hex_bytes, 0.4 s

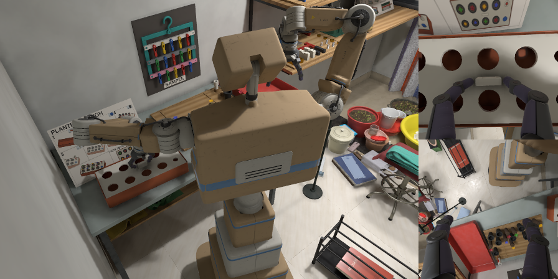R 285 689 1143, 0 100 0, -97 0 -24, 126, tips 0 -74 146, 0 74 147. L -378 1033 1022, -19 94 29, 85 1 52, 55, tips 0 36 146, 0 -35 147. Base. Camera 1127, -4 66 75, 100 5 0

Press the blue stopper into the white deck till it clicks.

8008008008008008000008008008008008008008877FD69C7C58048218F8800800800800800800800800800
